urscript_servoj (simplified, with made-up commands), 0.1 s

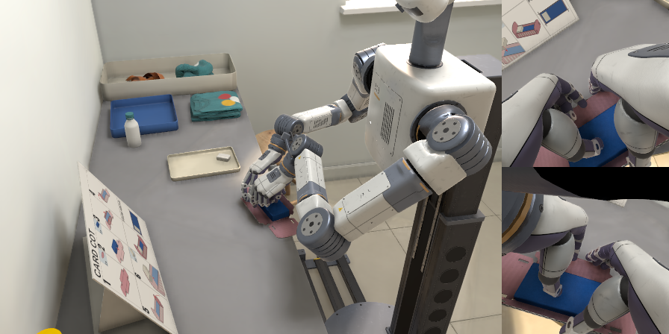R joints -17 44 -9 130 41 -53 27, 385 -192 39, -3 37 -93, 98 20 5, 96, tips 16 -11 123, 21 106 124, 4 106 125, -12 107 122, -28 105 102. L joints 48 -2 -91 100 10 -100 108, 394 -155 40, 3 -18 -98, -98 -18 0, 32, tips 15 -14 125, 15 -80 125, 6 -44 74, -10 -40 66, -22 -38 59. Torso joints 754. Base. Camera 601 970 917, -12 -83 -55, -99 16 -2
right: servoj([-0.3005, 0.7660, -0.1560, 2.2621, 0.7228, -0.9312, 0.4636])
right: rq_move(0)
right: set_thumb([0.016, -0.011, 0.123])
right: set_index([0.021, 0.106, 0.124])
right: set_middle([0.004, 0.106, 0.125])
right: set_ring([-0.012, 0.107, 0.122])
right: set_little([-0.028, 0.105, 0.102])
left: servoj([0.8446, -0.0395, -1.5839, 1.7516, 0.1810, -1.7537, 1.8782])
left: rq_move(169)
left: set_thumb([0.015, -0.014, 0.125])
left: set_index([0.015, -0.080, 0.125])
left: set_middle([0.006, -0.044, 0.074])
left: set_ring([-0.010, -0.040, 0.066])
left: set_little([-0.022, -0.038, 0.059])
set_torso([0.754])
set_base([0.000, 0.000, 0.0000])

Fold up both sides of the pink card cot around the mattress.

right: servoj([-0.2973, 0.7891, -0.1670, 2.2572, 0.7569, -0.9145, 0.4349])
right: rq_move(19)
right: set_thumb([0.015, -0.011, 0.123])
right: set_index([0.021, 0.092, 0.125])
right: set_middle([0.004, 0.094, 0.125])
right: set_ring([-0.012, 0.095, 0.122])
right: set_little([-0.027, 0.096, 0.107])
left: servoj([0.8409, -0.0391, -1.5921, 1.7422, 0.1764, -1.7485, 1.8801])
left: rq_move(156)
left: set_thumb([0.014, -0.010, 0.124])
left: set_middle([0.006, -0.044, 0.075])
left: set_little([-0.021, -0.039, 0.059])
